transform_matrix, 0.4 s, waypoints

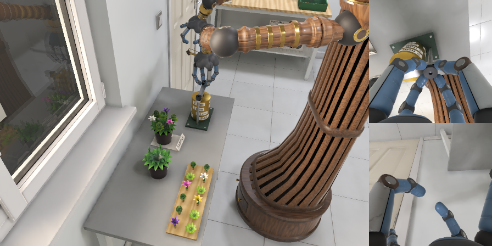R 677 -398 279, 35 -9 -93, 82 52 26, 36, tips 0 -28 163, 146 0 157, 0 28 162, -146 0 158. L 581 -98 205, 0 0 -100, 32 -95 0, 30, tips 0 25 180, 25 -1 180, 0 -24 179, -25 1 179. Camera 618 1286 1098, 4 -75 -66, -100 -6 2
right matrix: -0.461 0.816 0.348 0.677 0.851 0.518 -0.087 -0.398 -0.251 0.257 -0.933 0.279; gripper: 0.036; thumb: 0.000 -0.028 0.163; index: 0.146 0.000 0.157; middle: 0.000 0.028 0.162; ring: -0.146 0.000 0.158
left matrix: 0.948 0.319 0.004 0.581 0.319 -0.948 -0.003 -0.098 0.003 0.004 -1.000 0.205; gripper: 0.030; thumb: 0.000 0.025 0.180; index: 0.025 -0.001 0.180; middle: 0.000 -0.024 0.179; ring: -0.025 0.001 0.179

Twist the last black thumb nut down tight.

right matrix: -0.461 0.816 0.348 0.678 0.852 0.517 -0.086 -0.399 -0.250 0.257 -0.933 0.279; middle: 0.000 0.027 0.162
left matrix: 0.943 0.333 0.002 0.582 0.333 -0.943 0.001 -0.098 0.002 0.000 -1.000 0.205; gripper: 0.039; thumb: 0.000 0.029 0.179; index: 0.030 0.000 0.179; middle: 0.000 -0.029 0.179; ring: -0.028 0.000 0.179
